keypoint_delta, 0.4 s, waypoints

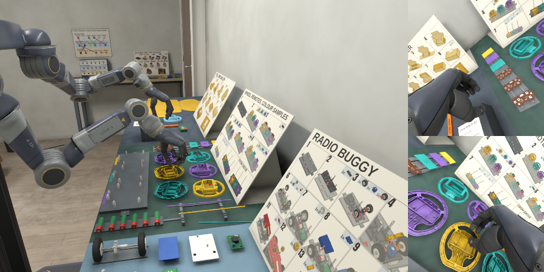R -114 424 905, 0 100 0, 95 0 32, 13, tips 15 33 125, 24 61 125, 6 61 125, -10 40 66, -21 39 59. L -198 348 1227, 0 100 0, -99 0 -16, 31, tips 15 -24 124, 21 -69 125, 4 -70 125, -12 -70 122, -27 -73 109. Base. Camera 473, -1 34 94, 100 2 0

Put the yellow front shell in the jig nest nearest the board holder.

R500530502505500501496500498t500500500i500500500m501500500r500500500l500500500 L500500500504500501495500499t500500500i500500500m500500500r500500500l500500500 B500500500
